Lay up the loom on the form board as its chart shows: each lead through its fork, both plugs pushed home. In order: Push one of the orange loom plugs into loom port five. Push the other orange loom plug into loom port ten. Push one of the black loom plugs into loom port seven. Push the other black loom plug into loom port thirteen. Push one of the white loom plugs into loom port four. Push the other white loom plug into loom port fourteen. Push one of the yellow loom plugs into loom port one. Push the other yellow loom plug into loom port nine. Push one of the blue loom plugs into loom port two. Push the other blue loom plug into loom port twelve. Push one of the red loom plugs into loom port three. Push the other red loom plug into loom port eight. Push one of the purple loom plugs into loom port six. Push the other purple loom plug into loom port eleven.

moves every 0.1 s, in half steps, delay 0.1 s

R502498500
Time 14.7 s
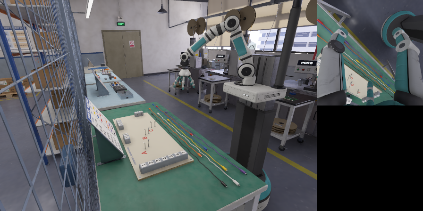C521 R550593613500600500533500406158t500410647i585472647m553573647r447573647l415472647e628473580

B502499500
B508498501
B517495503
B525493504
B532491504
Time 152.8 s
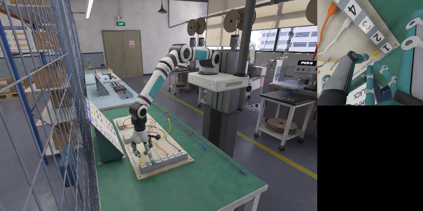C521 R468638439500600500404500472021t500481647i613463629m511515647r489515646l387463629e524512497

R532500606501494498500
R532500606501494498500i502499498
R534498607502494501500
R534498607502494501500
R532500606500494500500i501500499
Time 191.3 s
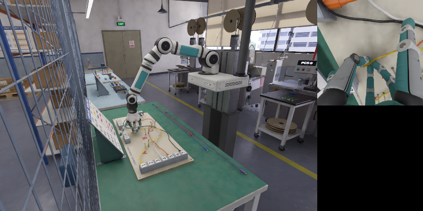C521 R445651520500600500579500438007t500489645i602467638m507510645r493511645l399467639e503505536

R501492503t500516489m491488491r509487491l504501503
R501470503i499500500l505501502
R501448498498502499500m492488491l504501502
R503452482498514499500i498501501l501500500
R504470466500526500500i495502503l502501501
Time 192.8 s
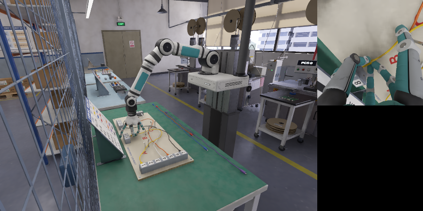C521 R446650507500600499555499417007t500489645i591471644m507510645r493511645l410471645e504507529

Rt500517488m491487490r509486489l499500499
R497498501500502500500t500523482m487482485r513481484
R492498500502506501500t500524482l500500499
R488498498i499500500
R485498495500502500500t500524482m487482485r513481484l501500500
R476496490
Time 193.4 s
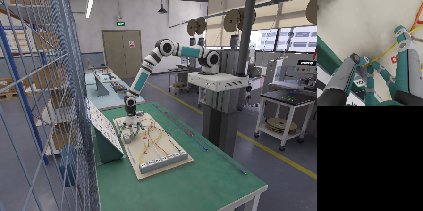C521 R444650507500600500553500415007t500490645i590471645m506509645r493511645l411471645e504508529

R467492485
R469492486
R482496490t500520486i501500500m488485488r509484489l498500500
R495496496t500516490i503499499m489487490r506487492l494499498
R506498502t500512492i505498498m491490492r504490494l492498497
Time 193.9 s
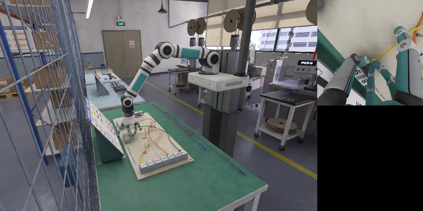C521 R441650506501600501553500415005t500491644i589471645m508509646r496510644l414471646e504512529

R507498504t500508495i506498497m493493494r502493496l490498495
Rt500505497i507498496m496496497r500496498l489497494
Rt500502499i508497495m498498498r500498499l487496492
Ri508497494l485496491
Rt500496500i499500500m504505500r497504500l501500500
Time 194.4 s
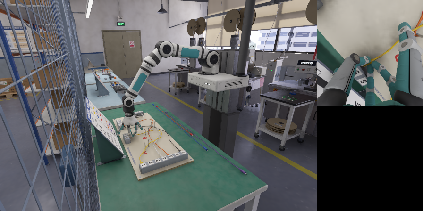C521 R442650506501600500553500415007t500489645i597468641m507509645r493510645l411470645e504510529

Rt500490499i497501502m504506500r496506500l501500501
Rt500489499m504506500r497507500
R502498501t500490500m504506500r496506500
Rt500498501m504506500r495506500
Rt500502501r494504500
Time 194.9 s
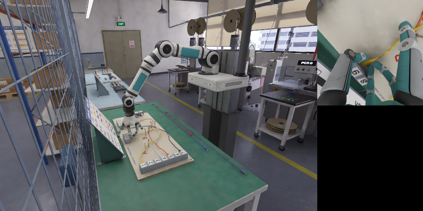C521 R442650506500600500553500415023t500478644i597468641m511515644r491516644l411470646e504510529

Rr494502501
Rt500503500m501501500r494499503
Rr497493501
Rr499490500
Rr498490500
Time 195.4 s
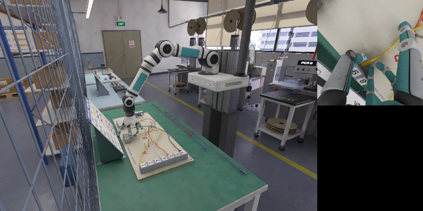C521 R442650506500600500553500415027t500481645i597468641m514519645r489518645l411470646e504509529

Rr499491500
Rr499496500
Rr499501500
R501498504500502500500r498507500
R505498506r500509500
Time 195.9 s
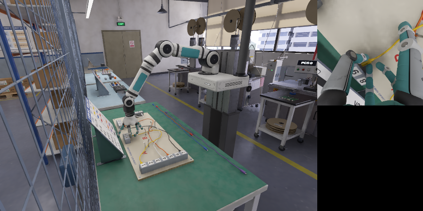C521 R442650506500600500553500415021t500481645i597468641m514519645r491510645l411470646e504510529

R505500504r501510500
R504502501t500499500r500506500
Rt500498501m500499501r499500501
R501500503t500497501r498496501
Rm499499501r499496501
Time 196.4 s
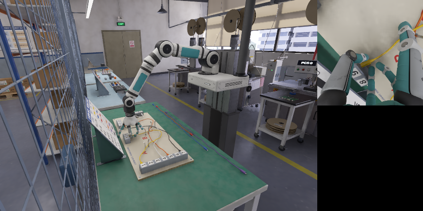C521 R442651506500600500553500415027t500481645i597468641m514519645r491519645l411470646e504510529

Rt500498501m499499501r500497501
Rt500505500m495494500r503494500
Rt500510500r502496500
Rt500509500m496494500r502496500
hold
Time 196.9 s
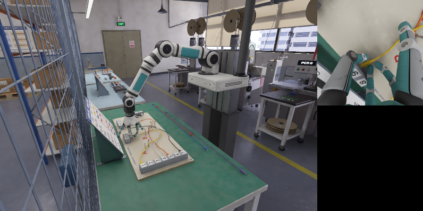C521 R442651506500600500553500415018t500483646i597468641m511515646r491513646l411470646e504510529

Rt500502500
Rt500503500
Rt500504499r501498500
Rt500505499r501497500
Rt500504498
Rr502496498
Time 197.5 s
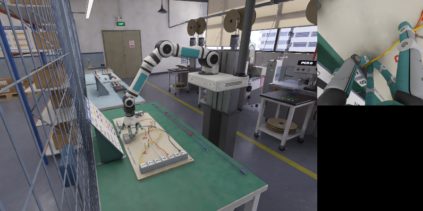C521 R442651506500600500553500415012t500488647i597468641m509512646r491512647l411470646e504510529

Rt500503496r502495497
hold
hold
R502498501t500499500i514496489r500499499l485496491
R500498500500502500500i516495488m498497501l476493483
Rt500499501
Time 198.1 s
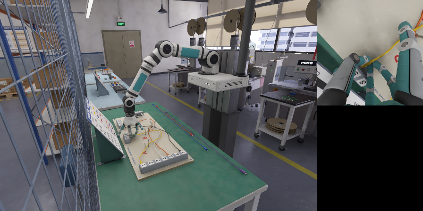C521 R442651506500600500553500415012t500487646i599468640m509512646r492511647l409469645e504510529

Rm497496500r501500500
R492494500m496495499
R486492498m496494500
R475490492t500502499m497497499r501499499
R466490487t500513493i498500501m493490492r507491494l487496491
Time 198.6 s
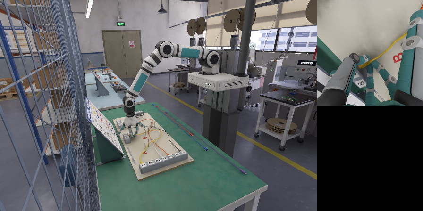C521 R443651506501600501552500415010t500485647i613463629m507508648r492511647l403468641e504510529

Rt500524485i496501504m487482484r512483488l489497493
R481494494t500530478i494502505m483477478r515479483l491499495
R494494498i494502505l495500497
R503494503i494502505l497500498
R505494504i494502505l498501499
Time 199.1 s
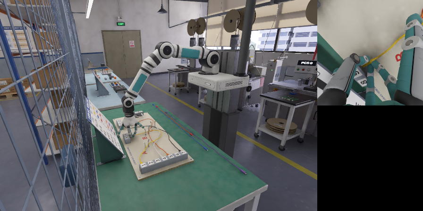C521 R442651506501600501551500414006t500487646i607465634m506508647r495509645l410470645e504511529

Ri494502504l499501500
Ri494502504l500501500
Ri494502504
Rt500515489i501500500m493491492r505493494
Rt500490499m504506501r496506501
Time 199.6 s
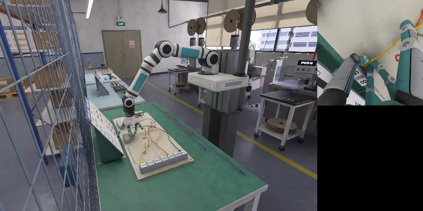C521 R442651506500600500552500414006t500487646i599468640m506508647r494509645l410471645e504510529

Rr496506500
Rt500490498m505506500r496506500
Rt500492500m505506500r496506500
Rt500498502m505506500r498502501
Rt500501502m503504500
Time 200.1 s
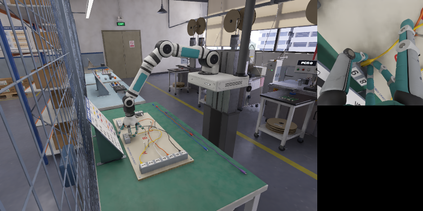C521 R442650506500600500552500415023t500477644i601467639m510514647r490515645l410471645e504510529

Rm501502500r499498502
Rr499497502
Rr498496501
Rr498496500
Rr498497499
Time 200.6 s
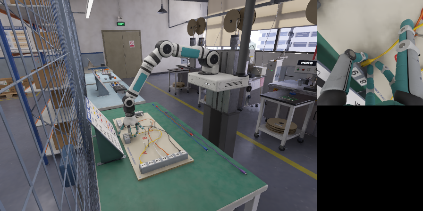C521 R442651506500600500552500415025t500478646i601467639m513518647r490514647l410471645e504510529

Rr498499498
R499496502i512496490m499498500r500502500l477492484
R503474503t500504501m498497500
R510448503t500505498i509497492m496495497r503498499l480493486
R521428498499510504500t500514492i502500499m491488492r508490493l487496492
R545434495499520502500t500501500i503499497m499500500r499501500l491498494
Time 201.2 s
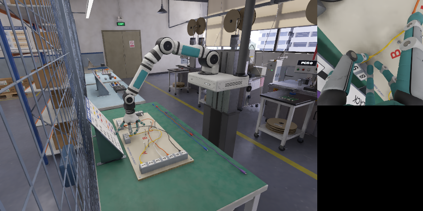C521 R443646506501600500552500414021t500480646i610464632m511515647r490514646l400466638e505505529

R564460489500528500500m502503502l495499496
R572484485501532498500i503499497
R576496484501534498500
R576500484498536499500
R574500483498536499500
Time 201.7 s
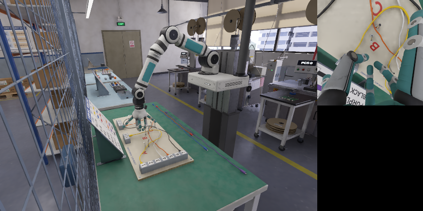C521 R462637502500600500525500403020t500482646i613463629m511515646r489514646l388463629e513490526

R574500483500534500500
R574500483501534498500
R574500483501536498500
R574500483500536500500
R574500483498536499500
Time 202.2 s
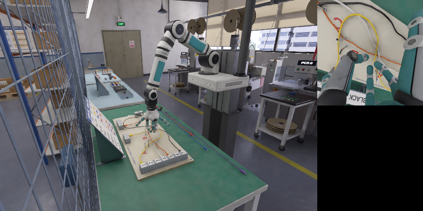C521 R482637497500600501491500400021t500481646i613463629m511515646r489515646l388463629e520483521

R574500485498536499500
R572500485500534500500
R574500483500534500500
R574500483499536497500
R574500483499536497500
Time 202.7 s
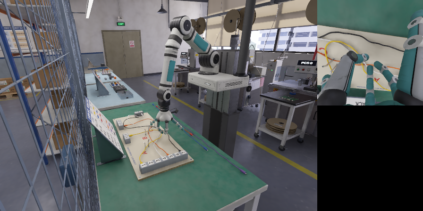C521 R502638492499600500458500409021t500481646i613463629m511515646r489515646l388463629e528479514

R574500483500536500500
R574500483500536500500
R574500485498534499500
R574500485498534499500
R574500483500536500500
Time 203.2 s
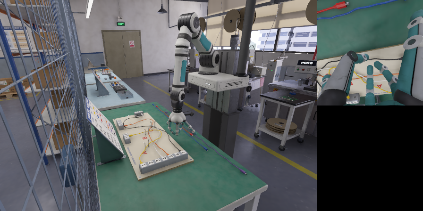C521 R522638487500600500430500428021t500481646i613463629m511515646r489515646l388463629e537477506

R572500483500536500500
R574500483499536497500
R576502484499536497500
R578504485500536500500
R581512481500534500500
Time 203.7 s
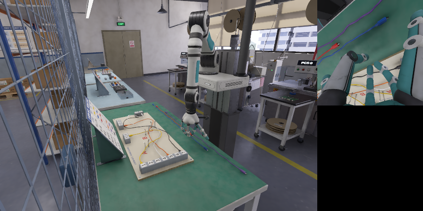C521 R543639482500600500410500456021t500481646i613463629m511515646r489515646l388463629e550476498

R583520482500530500500
R571522487500524500500
R554518489498516499500
R529510494500508500500
hold
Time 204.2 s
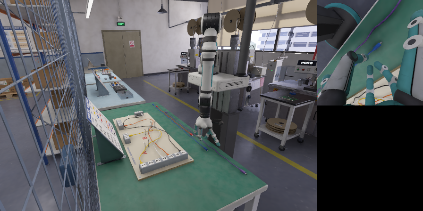C521 R561644477500600500403500477021t500481646i613463629m511515646r489515646l388463629e563480489

hold
hold
R504522487
R510546474
R510552476
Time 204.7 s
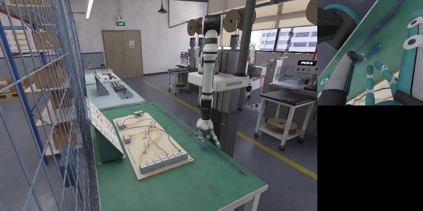C521 R562648475500600500403500477021t500481646i613463629m511515646r489515646l387463629e564482487

R505544485
R502532494497500501500
R500522500
R501512503
hold
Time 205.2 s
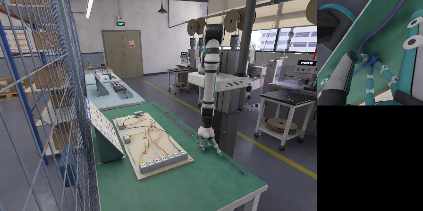C521 R563657472500600500403500477021t500482646i613463629m511515646r489515646l387463629e565493481

Rt500499501
hold
Rt500500501m500499501r501500501
Rt500503501m498497501r502497501
Rt500504501
Rt500504500m497496500r503496500
Rt500510494i498501502m494492495r506492495l502501502
Rt500517489i494502505m490486490r510486490l506502505
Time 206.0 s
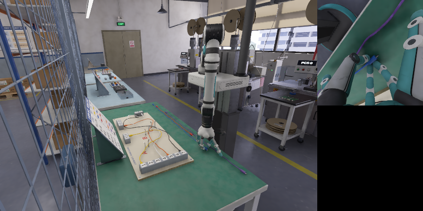C521 R563657472500600500403500477013t500486647i613463629m509512647r491512647l387463629e565493481

R499500504m492488492r508489492
R499480504t500516490i494502505m492488492r509488492l506502505
R501460503i494502505r508489492l506502505
R501452503t500512493i494502505m494490494r507491494l506502505
R501458504i494502504r506491494l506502504
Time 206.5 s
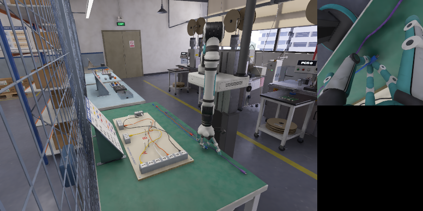C521 R563654472500600499403500477008t500489645i606466635m507510646r493510646l394466635e565489483

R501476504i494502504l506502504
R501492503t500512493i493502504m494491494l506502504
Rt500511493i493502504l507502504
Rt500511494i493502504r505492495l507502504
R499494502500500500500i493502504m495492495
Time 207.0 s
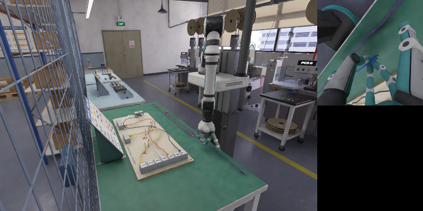C521 R563648472500600500403500477008t500488645i596469641m507510646r493510646l403469641e566484485

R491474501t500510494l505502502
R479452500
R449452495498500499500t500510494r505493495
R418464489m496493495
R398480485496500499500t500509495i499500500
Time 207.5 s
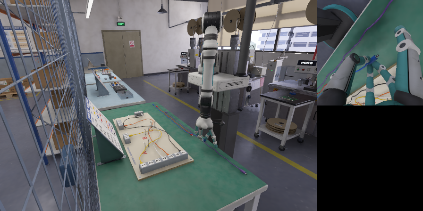C521 R557640471500600499403500477009t500488646i590471645m507510646r492510646l411471645e563478491

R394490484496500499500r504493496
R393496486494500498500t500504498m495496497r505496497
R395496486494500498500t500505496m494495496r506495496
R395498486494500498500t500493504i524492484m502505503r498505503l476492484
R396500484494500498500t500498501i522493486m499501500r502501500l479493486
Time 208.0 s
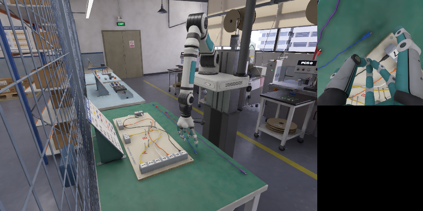C521 R528638466502600495403501477000t500494642i589471645m506506644r494506644l411471645e545479498

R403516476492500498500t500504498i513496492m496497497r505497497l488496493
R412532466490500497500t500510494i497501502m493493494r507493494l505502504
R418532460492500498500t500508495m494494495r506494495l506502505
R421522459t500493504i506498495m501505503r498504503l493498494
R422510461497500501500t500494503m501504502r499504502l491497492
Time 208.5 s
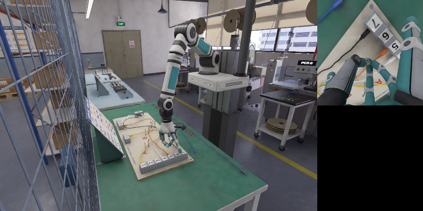C521 R502643458506599489403503477000t500495642i604466637m506506643r494506644l397467637e531491500

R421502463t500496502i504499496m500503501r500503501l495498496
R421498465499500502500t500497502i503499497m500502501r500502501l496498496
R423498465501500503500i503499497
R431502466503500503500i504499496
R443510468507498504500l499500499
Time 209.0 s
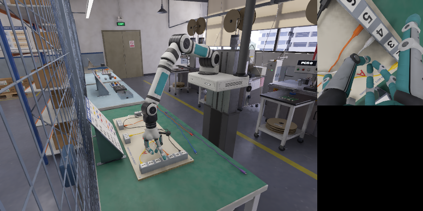C521 R481645447505599489403503476009t500488646i609465633m508510646r492510646l388463630e524504500

R468520473512496508500i504499496
R495528482516496509500i504499496
R507520492512498508500i504499496
Ri504499496
R501498503
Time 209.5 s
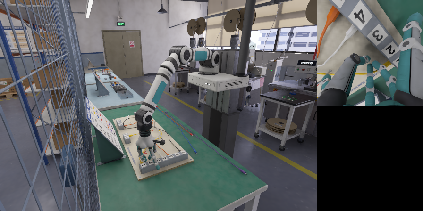C521 R473650441500600500403500474009t500488646i610465632m508511646r492510646l388463629e524518495

R501498503500500500500i504498496
hold
hold
hold
hold
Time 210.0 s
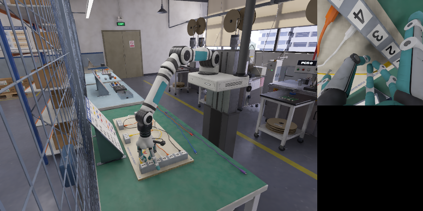C521 R473651441500600500403500474009t500488646i611464630m508511646r492510646l388463629e525518495

R501470503t500496500m502502500r498503500
R505444504t500494500m503504500r497505500
R524432512500502500500
R549440524501504498500
R571462533500504500500
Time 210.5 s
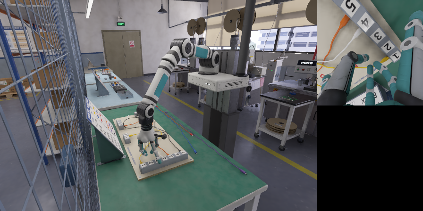C521 R477640442500600500403500475019t500482646i612463630m510514646r490514646l388463629e526508496

R587488538500506500500
R594500540501508498500
R596502542501508498500
R596502542500508500500
R596500542500508500500
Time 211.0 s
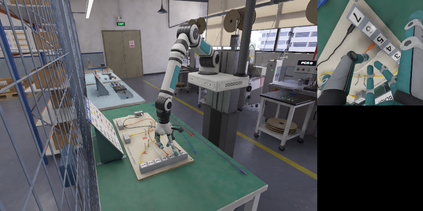C521 R498637451500600500402500481020t500482646i612463630m511514646r489515647l388463629e535491497

R596500542501506498500
R594502542501506498500
R594502542500508500500
R594502542500508500500
R590510541501506498500
